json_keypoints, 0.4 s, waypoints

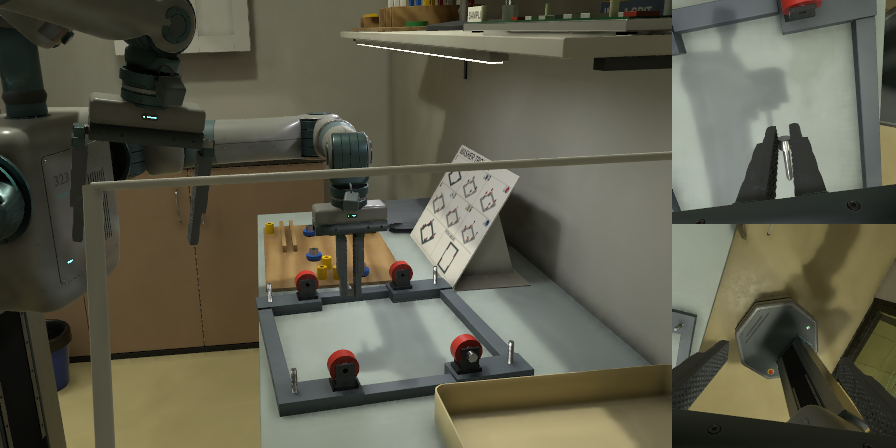R 334 -225 355, -21 0 -98, -85 -50 18, 128. L 548 149 127, -1 1 -100, -95 -33 1, 14. Base. Camera 710 -953 594, -16 94 -29, 99 16 -3
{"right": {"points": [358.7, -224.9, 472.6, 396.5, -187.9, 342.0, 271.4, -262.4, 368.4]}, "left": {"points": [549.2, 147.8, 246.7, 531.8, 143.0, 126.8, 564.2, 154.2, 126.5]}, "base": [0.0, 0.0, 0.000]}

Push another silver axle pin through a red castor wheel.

{"right": {"points": [358.7, -225.7, 472.8, 396.6, -188.5, 342.2, 271.5, -263.1, 368.5]}, "left": {"points": [573.8, -13.6, 247.5, 563.9, -17.0, 127.5, 582.7, -10.1, 127.5]}}
